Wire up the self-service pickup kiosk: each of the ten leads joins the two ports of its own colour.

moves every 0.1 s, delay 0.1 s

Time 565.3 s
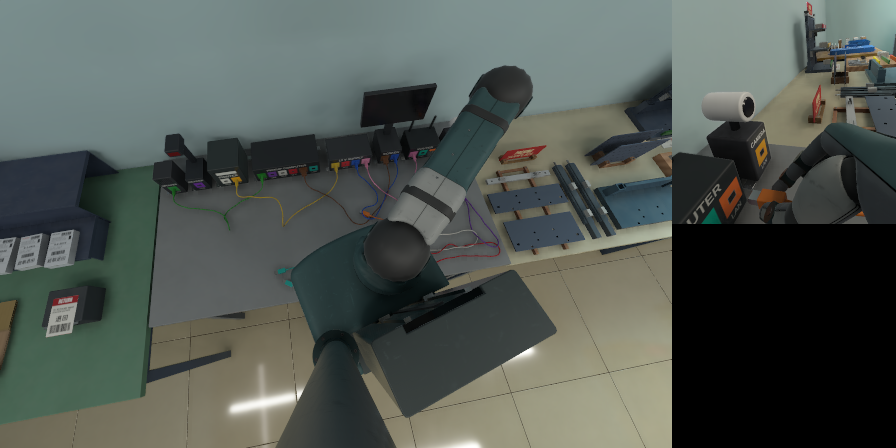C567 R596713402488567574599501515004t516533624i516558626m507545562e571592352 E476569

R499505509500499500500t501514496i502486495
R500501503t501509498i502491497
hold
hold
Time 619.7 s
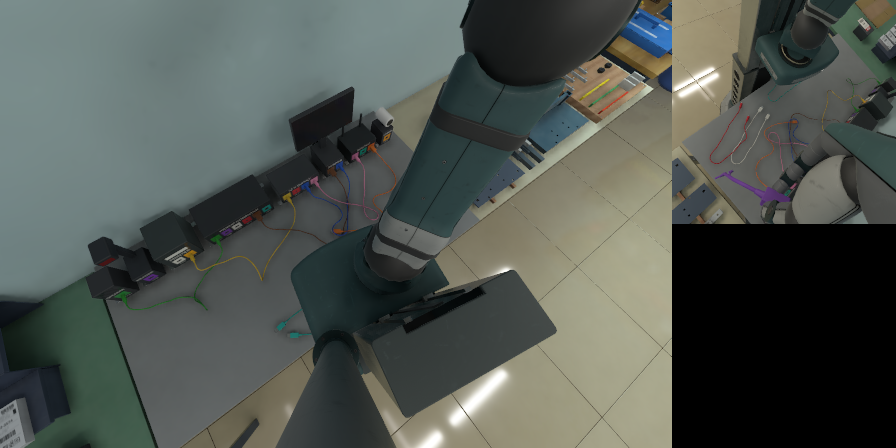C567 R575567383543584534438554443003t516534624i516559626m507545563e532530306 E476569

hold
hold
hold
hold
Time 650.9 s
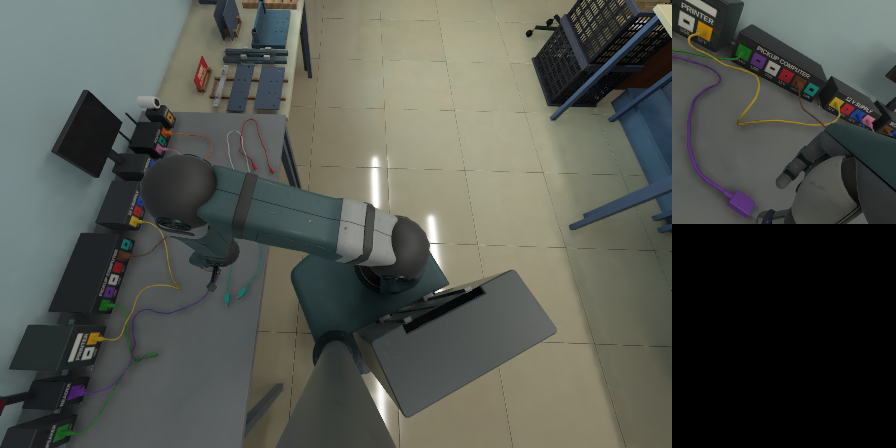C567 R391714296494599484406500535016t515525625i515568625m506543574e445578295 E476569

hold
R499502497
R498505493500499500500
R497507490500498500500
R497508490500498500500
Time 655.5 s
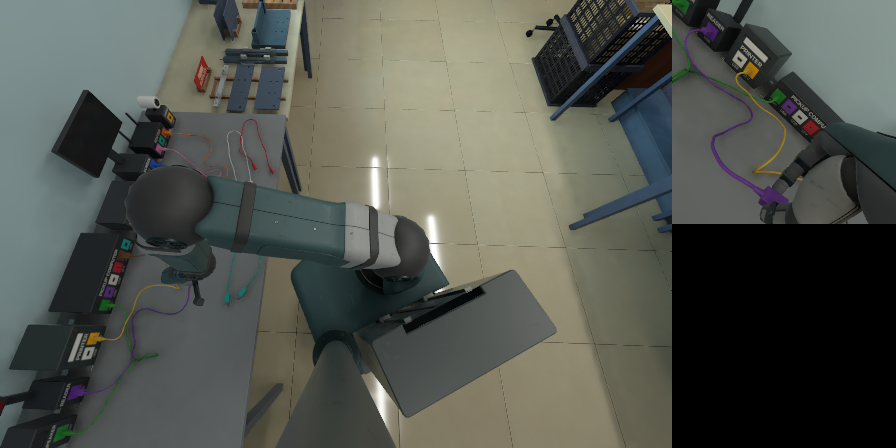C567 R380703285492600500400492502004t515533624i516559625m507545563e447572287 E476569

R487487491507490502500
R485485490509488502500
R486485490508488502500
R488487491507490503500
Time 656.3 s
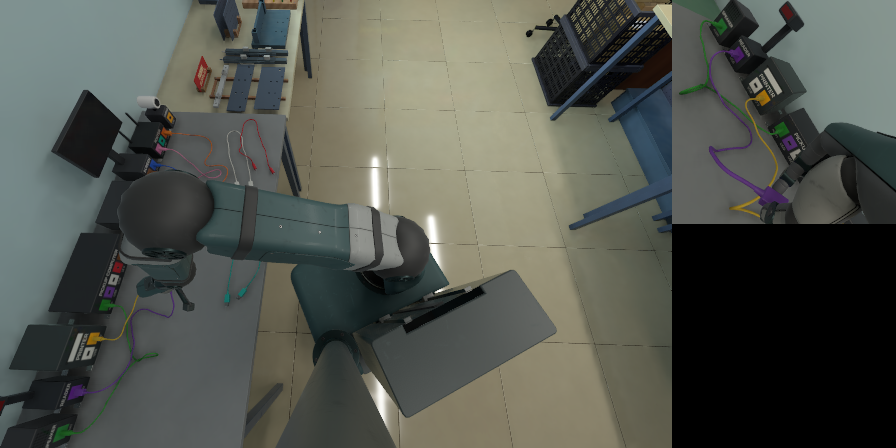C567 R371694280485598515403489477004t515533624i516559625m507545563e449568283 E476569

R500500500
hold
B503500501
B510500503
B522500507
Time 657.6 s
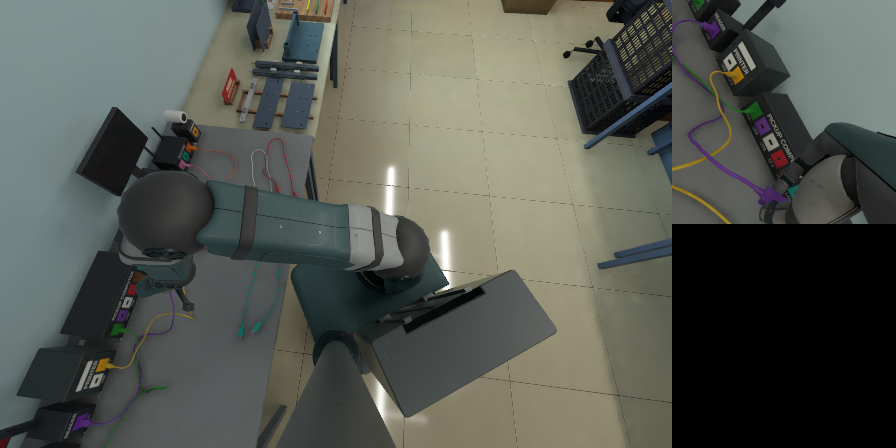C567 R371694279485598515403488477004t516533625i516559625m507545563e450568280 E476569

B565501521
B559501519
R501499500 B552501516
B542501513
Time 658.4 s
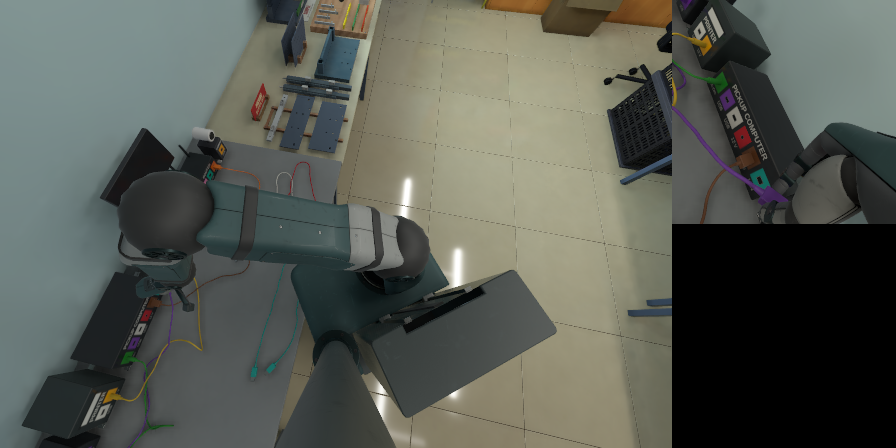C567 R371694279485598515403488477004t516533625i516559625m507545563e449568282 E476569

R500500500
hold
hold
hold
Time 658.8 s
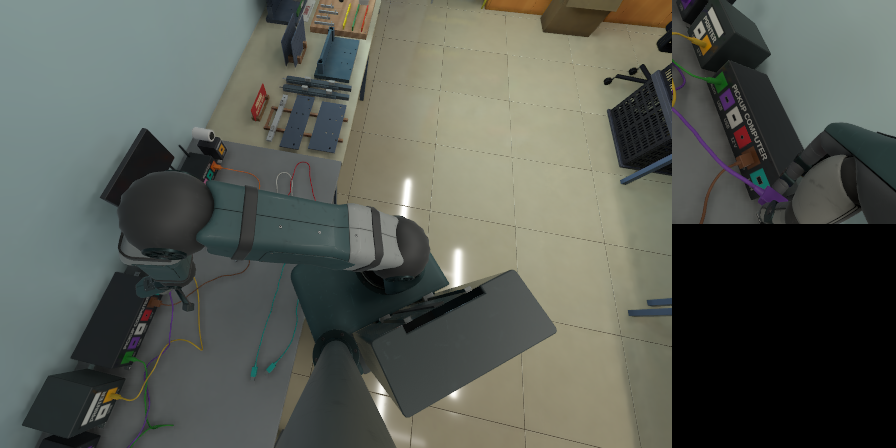C567 R371694279485598515403488477004t516533625i516559625m507545563e449569283 E476569

hold
R500500500500500500500
B505500507
B512500519
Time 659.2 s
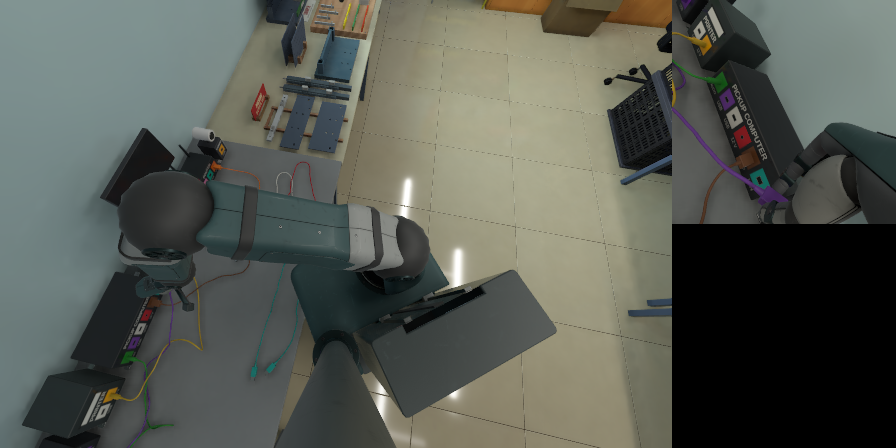C567 R371694280485598515403488477004t516533625i516559625m507545563e449569283 E476569

R500500500 B521501533
R500500500 B529501545
B536502555
R500500500 B542502564
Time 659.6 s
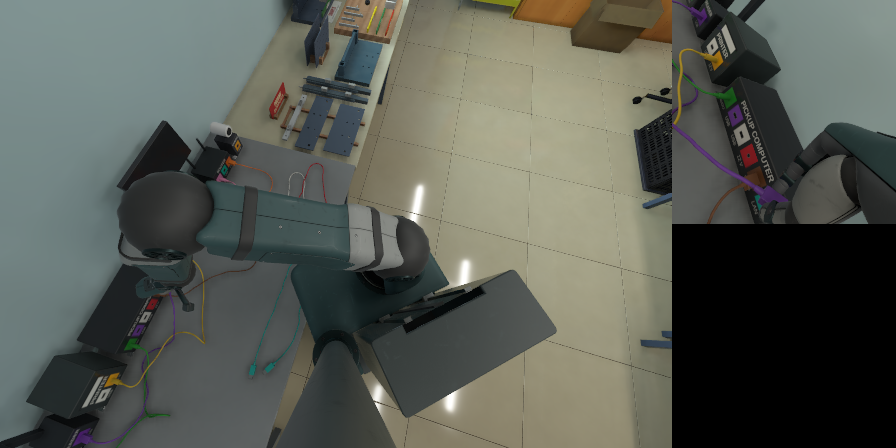C567 R371694279485598515403488477004t516533625i516559625m507545563e450569283 E476569

B547503571
R500500499 B550503577
B552504580
B552504581
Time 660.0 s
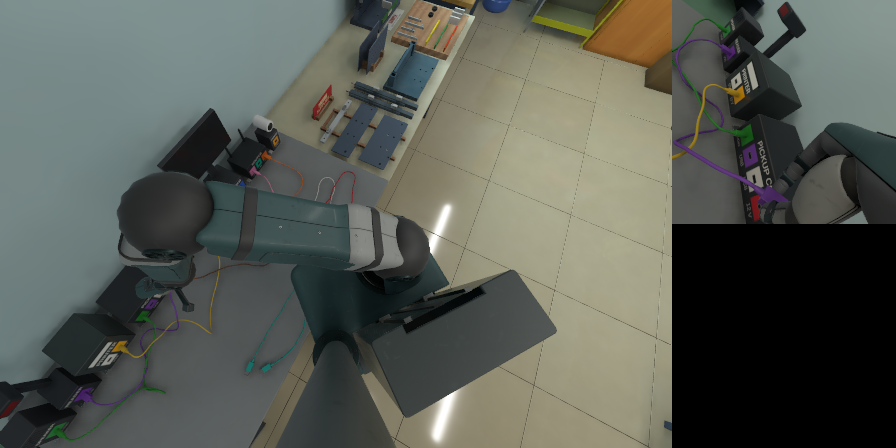C567 R371694279485598515403488477004t516533625i516559625m507545563e450569282 E476569

B552504579
B549504574
B546503569
B540503561
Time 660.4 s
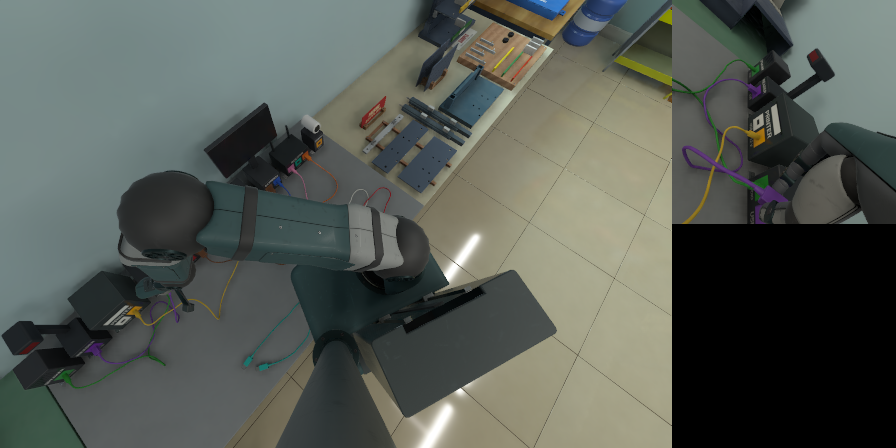C567 R371694279485598515403488476004t516533625i516559625m507545563e450568282 E476569

B534502551
B527502541
R500500501 B518501527
B510501515
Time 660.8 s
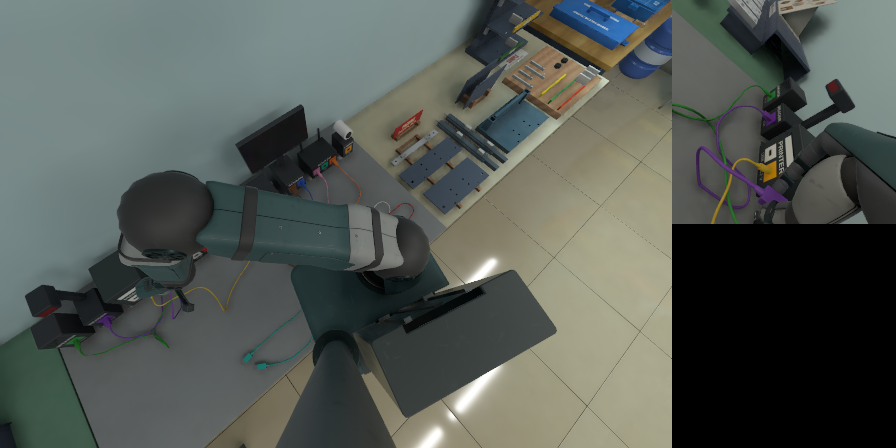C567 R371694279485598515403489477004t516533625i516559625m507545563e450568282 E476569

R501499501
R501499500
hold
hold
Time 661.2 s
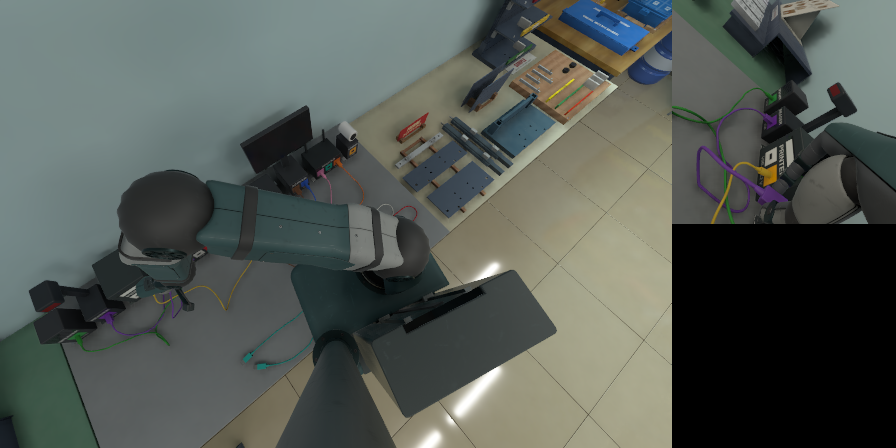C567 R371694280485598515403488477004t516533625i516559625m507545563e449568283 E476569

hold
hold
hold
B500500500 E508500
E530500
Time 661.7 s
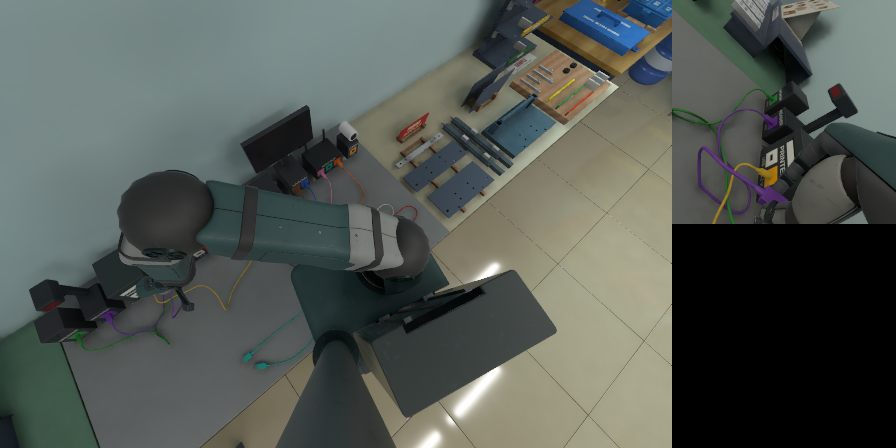C567 R371694279485598515403488477004t516533625i516559625m507545563e449568283 E476569

E562500
E597500
E624500
E640500
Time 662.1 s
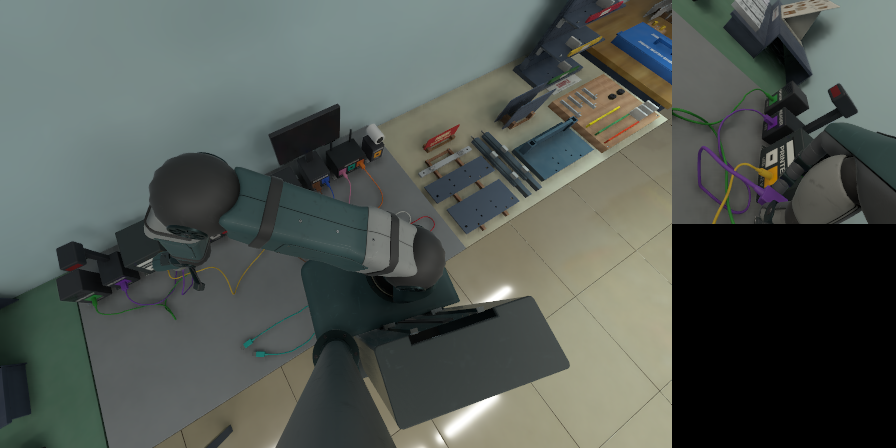C567 R381694303488598518401488496004t516533625i516559625m507545563e458568291 E487569

E640500
E625500
E597500
E560500
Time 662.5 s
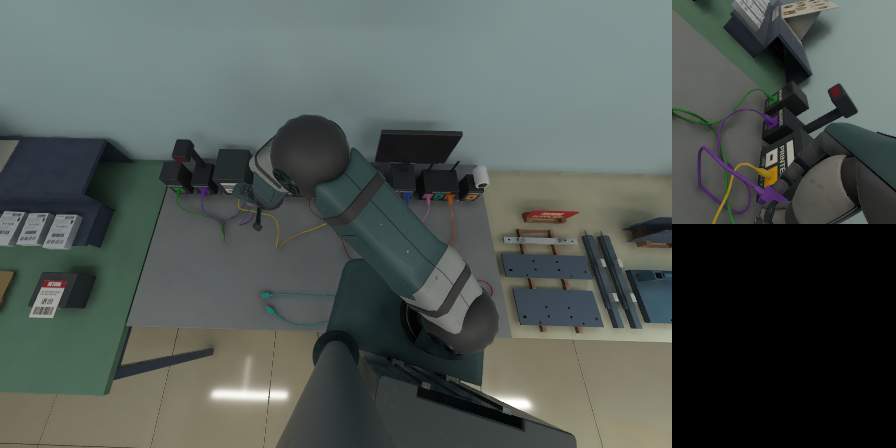C567 R433694355499598522414488550004t516533625i516559625m507545563e492568303 E519569

hold
hold
hold
hold
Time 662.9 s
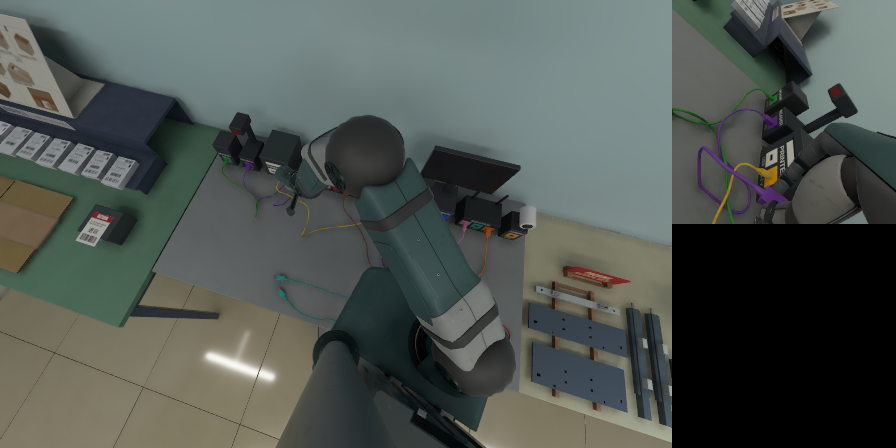C567 R457694365504598521426488566004t516533625i516559625m507545563e505568302 E531569

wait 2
R504503496502498498500
R509507492504495497500t500508497
R513511488505493495500t500508498i501492498
R516513486506492494500
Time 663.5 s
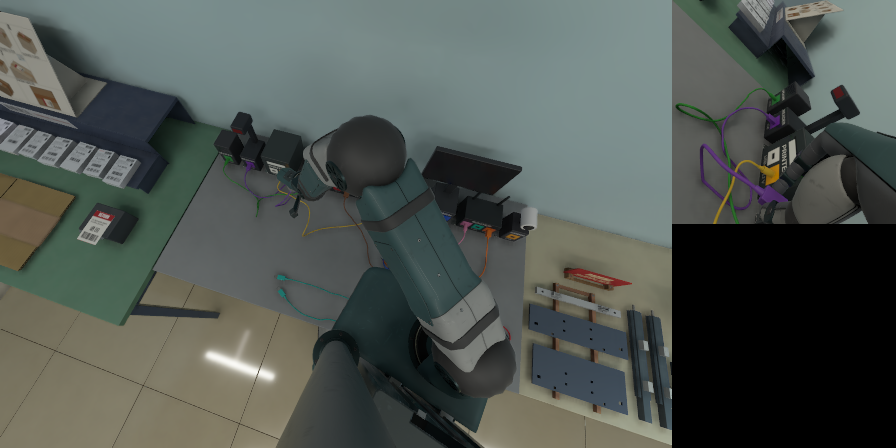C567 R459695364505597524424488564004t516533625i516559625m507545563e505569302 E531569

R518514484507490492500t501507498i501493498m500500501
R519514483508489492500
R514510488506492494500
R508506494503496497500m500500501
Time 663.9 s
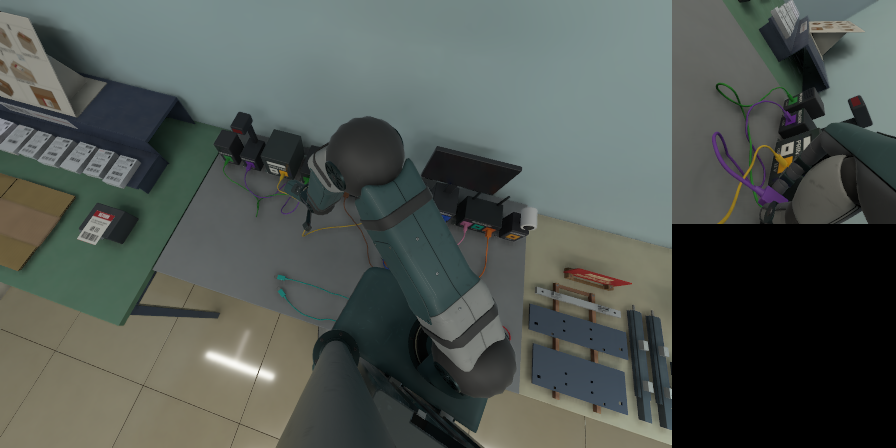C567 R467701358511593534415491552005t516532625i516559626m507545564e505570303 E531569

R507505495503497497500
R511508491504495496500
R516512486506492494500
R518515484507491493500
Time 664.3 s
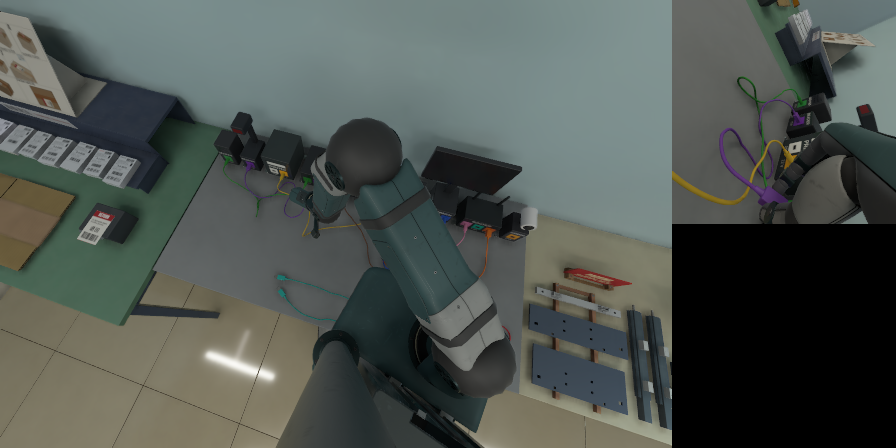C567 R470704355514590540411493546005t516532625i516559626m507545564e504571304 E531569

R513512488506493494500
R508508494503496497500
R506506496503497497500
R508509496503497497500
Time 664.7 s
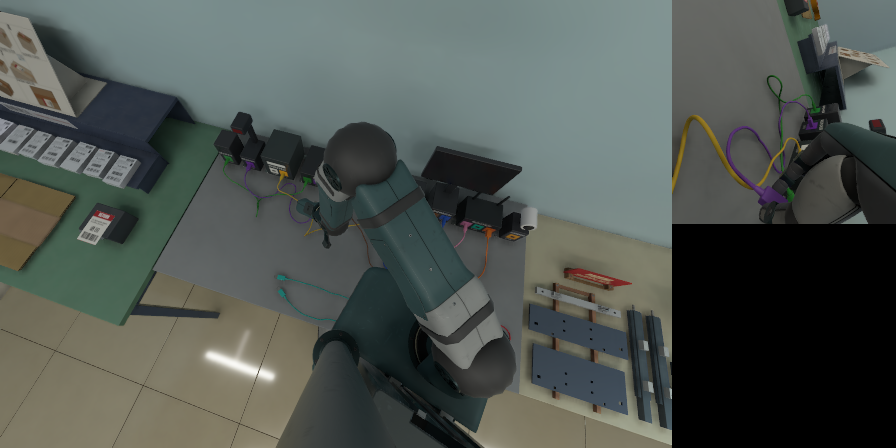C567 R476708350516586549407497537005t516532625i516559626m507545564e504575306 E531569

R509515499503497497500
R509518503503498497500
R506513503
R503506502
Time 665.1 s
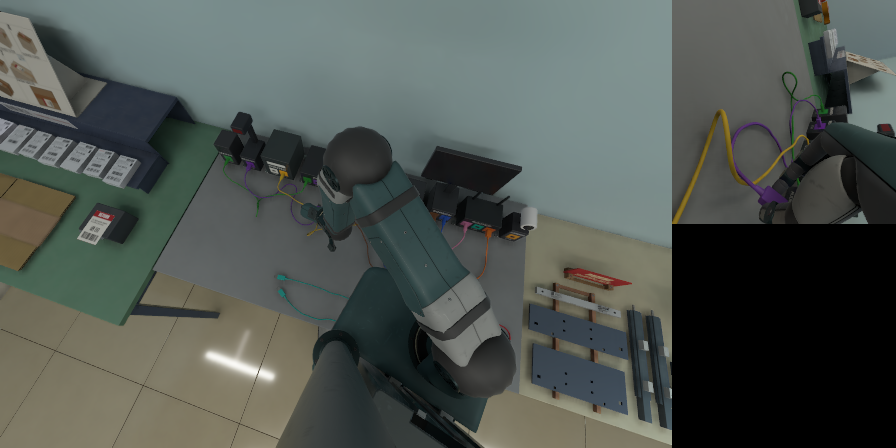C567 R479714350518583553406499533005t516532625i516559626m507545564e503580308 E531569

R502506505501500500500
R503510509502500499500
R504513511504499499500
R504513510506498498500
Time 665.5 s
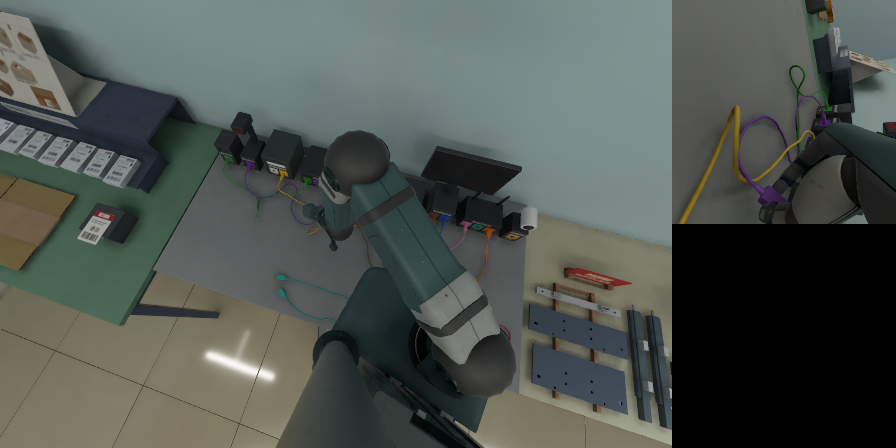C567 R480717353519582555406500533005t516532625i516559626m507545564e503584310 E531569

R502508506505498499500
R501504503
R501505504504498499500
R502508507507497498500
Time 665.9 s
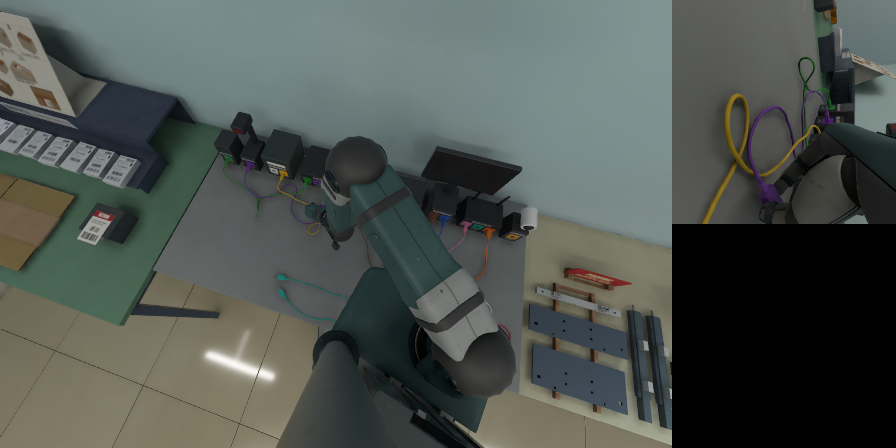C567 R481721355519578560405499531005t516532625i516559626m507545564e504589312 E531569

R503508509507497498500
R504505509505498498500
R503503508503499499500
R502502506502500499500
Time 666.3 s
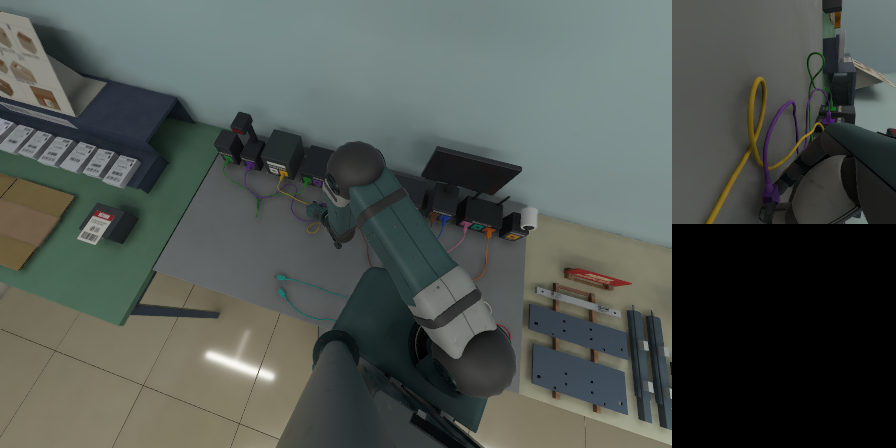C567 R482723359519572567404500528005t516532625i516559626m507545564e504594314 E531569

R501501504
R500500502501500500500
R500500500i501492497m500500501
Ri501493498
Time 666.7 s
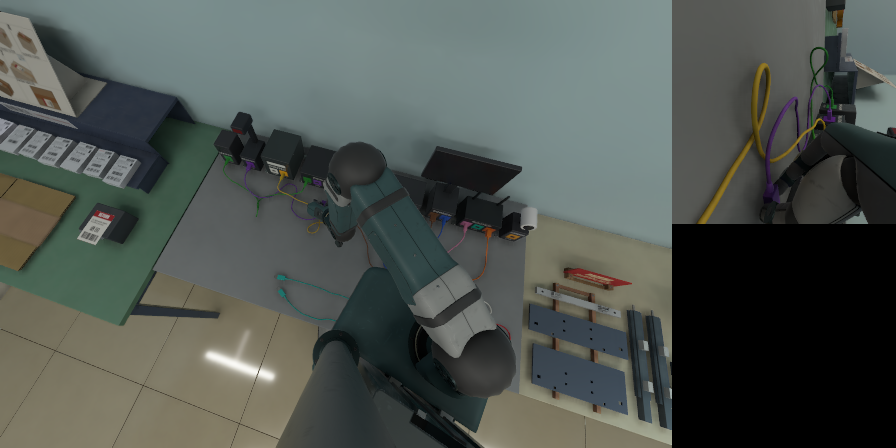C567 R483723361519571568404500527005t516533625i516559626m507545564e505596315 E531569

hold
hold
hold
hold
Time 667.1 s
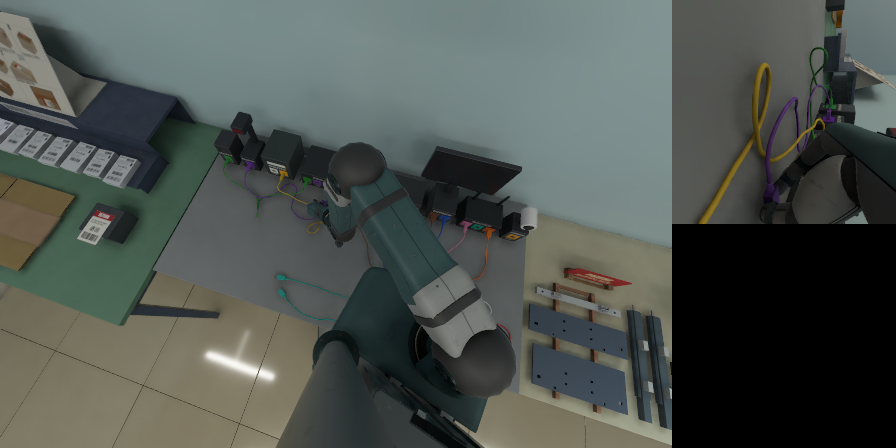C567 R483724361519570568404499527005t516533624i516559626m507545565e505596315 E531569

hold
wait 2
R500494500t501508498i501491497
R500487500t501509498i501490497m500500499
R499482501m500500498
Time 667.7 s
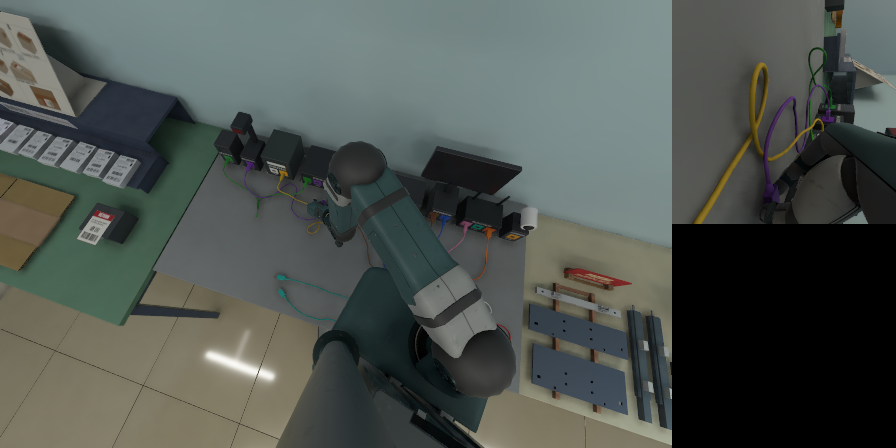C567 R483722361519570568404500527004t516533624i516559626m507545565e505595314 E531569

R499480501
R497483503499500500500
R497488504
R497494504
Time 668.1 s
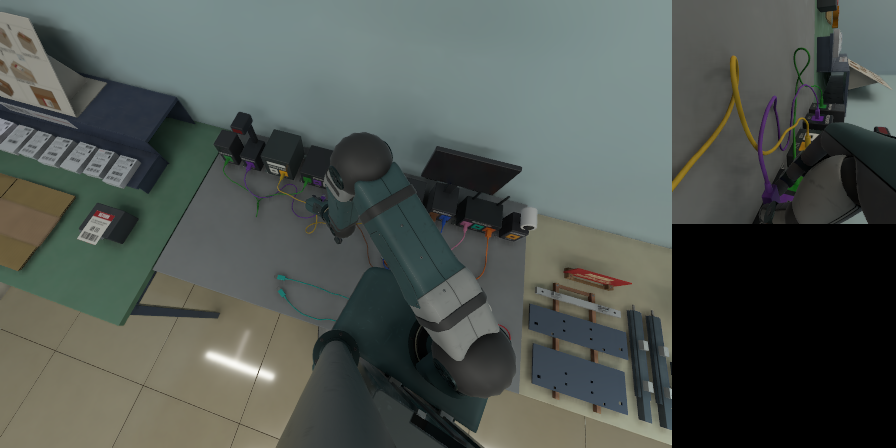C567 R482715362519571568404500527005t516532625i516559626m507545563e505588313 E531569

R498497503
R497499504499501501500
R495498506
R493498508498501501500
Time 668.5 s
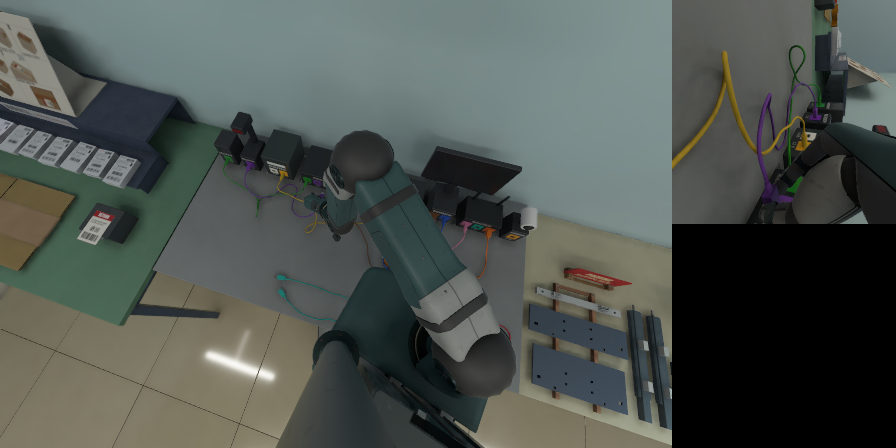C567 R481714363519572567404499528005t516532625i516559626m507545563e506586312 E531569

R493499508
R495499506499500500500
R498500503
R496500505499500500500
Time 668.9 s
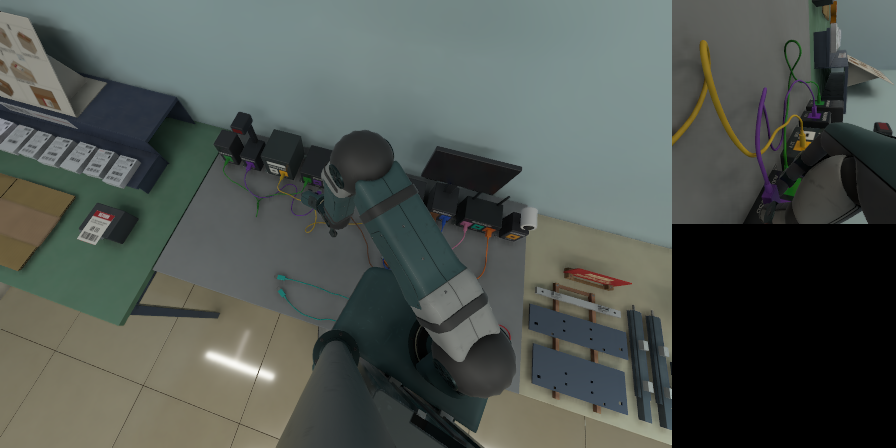C567 R479714366519573566404500529005t516532625i516559626m507545563e505586312 E531569

R493501508498501501500
R492502509
R492502509498501501500
R494502507
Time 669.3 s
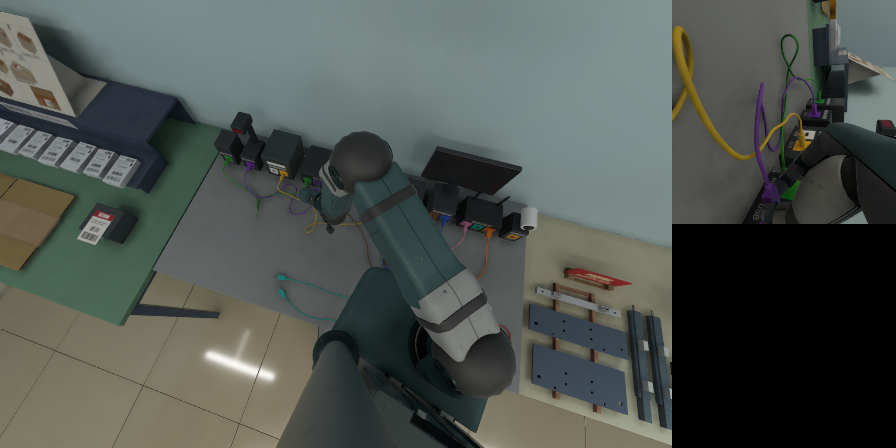C567 R476714369519574564404500529005t516532625i516559626m507545563e505587312 E531569

R495502506
R497501503
hold
hold
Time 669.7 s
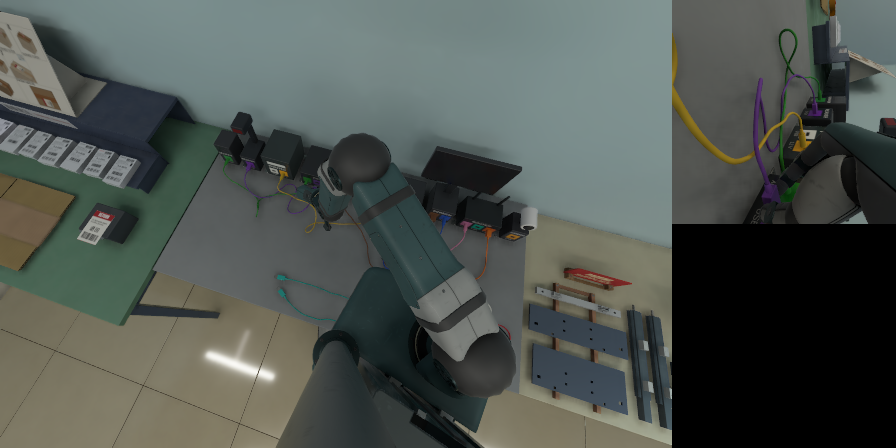C567 R474715371519575563405499530005t516532625i516559626m507545563e505588312 E531569

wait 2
R501501501t501512497i502489496
R501501502499501500500t501516495i503485494
R502500503i503484494
R501500503
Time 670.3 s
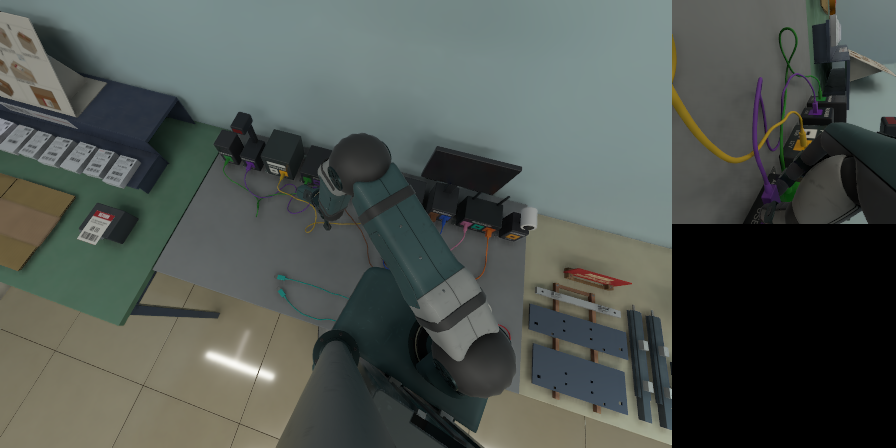C567 R474715372520576562405500530004t516532625i516558625m507545563e505588313 E531569

R501500503t502516495
R501500503499501500500
R501500504
R501500503
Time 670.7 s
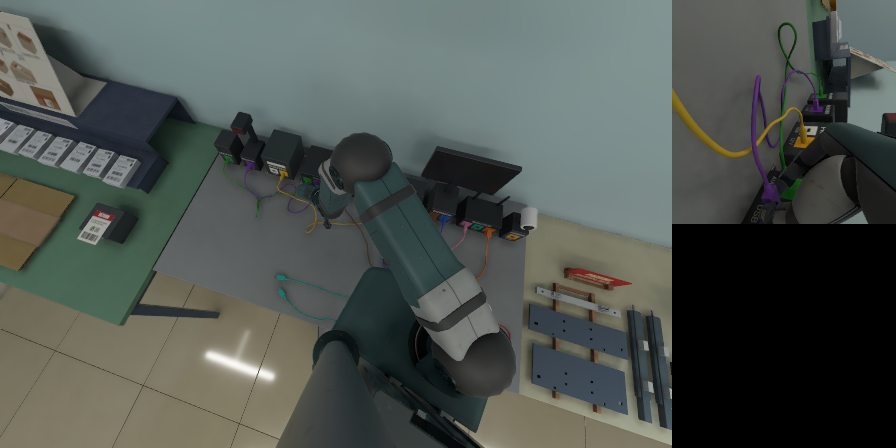C567 R475715373520576561405500531004t516533625i517558625m507545563e505588313 E531569

R502500503
R502500503
R501500503
R501500503500501500500
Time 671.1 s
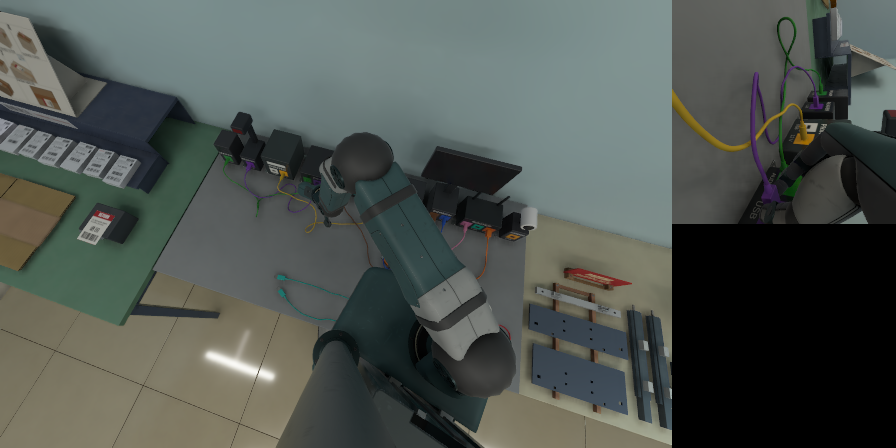C567 R475715374521576561405500532004t516533625i517558625m507545563e506588313 E531569

R502499502
R502499501
R500500501
R499501502
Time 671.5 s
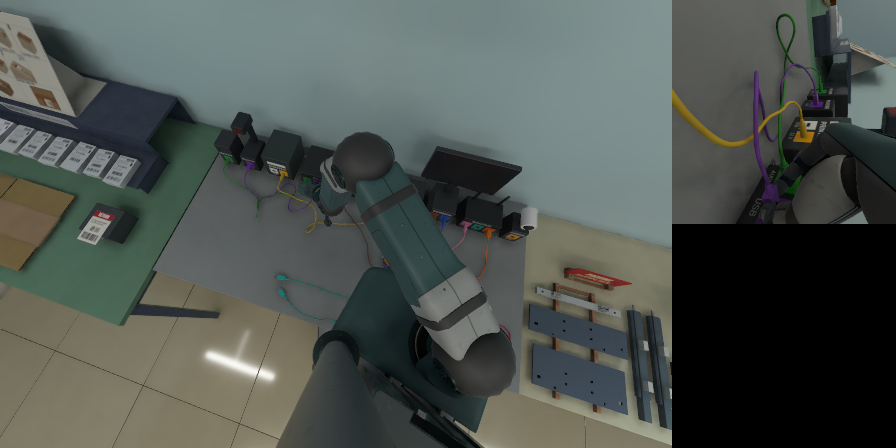C567 R476715375521576561405500532004t516533625i517558625m507545563e506588313 E531569

R500500502
R501500502
R501499503
R502500503t503520493i503482492
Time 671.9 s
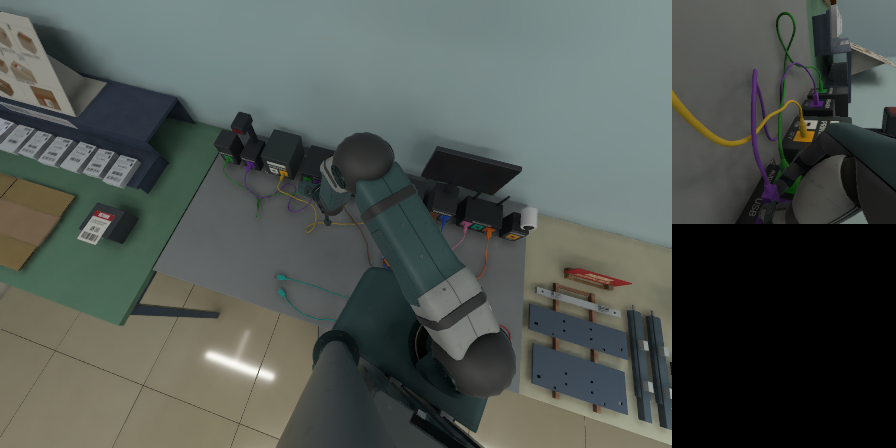C567 R476715376521576561405500533004t516533625i517558625m507545563e506589314 E531569

R502500503t503523492i503479491
Rt502526490i503476489
Rt503529488i503473486
Rt503532486i504470484
